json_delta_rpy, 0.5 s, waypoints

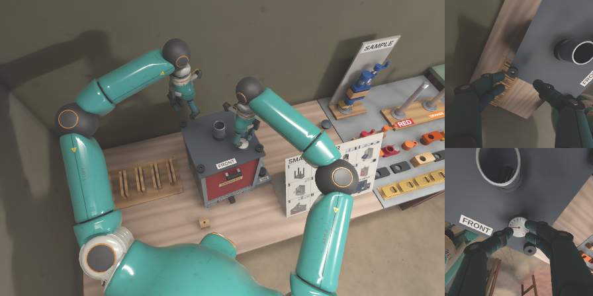R 503 19 370, 0 0 -100, 95 -32 0, 18, tips 0 -18 146, 12 18 147, -12 18 147. L 518 225 421, -1 2 -100, -44 -90 -1, 46, tips 0 32 146, 12 -31 147, -12 -31 147. Base. Camera 36 -58 1109, 48 15 -86, 31 -95 1

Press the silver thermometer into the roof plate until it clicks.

{"right": {"position": {"x": 0.0, "y": 0.0, "z": -0.1}, "grip": 0.00, "thumb": {"thumb_x": 0.0, "thumb_y": 12.5, "thumb_z": -4.2}, "index": {"index_x": 0.0, "index_y": -10.5, "index_z": -2.8}, "middle": {"middle_x": 0.0, "middle_y": -10.5, "middle_z": -2.8}}, "left": {"position": {"x": 0.0, "y": -0.1, "z": -0.1}, "thumb": {"thumb_x": 0.0, "thumb_y": 0.2, "thumb_z": 0.0}, "index": {"index_x": 0.0, "index_y": 0.7, "index_z": -0.1}, "middle": {"middle_x": 0.0, "middle_y": 0.7, "middle_z": 0.0}}, "base": {"forward": 0.0, "left": -0.1, "turn_left": 0.0}}
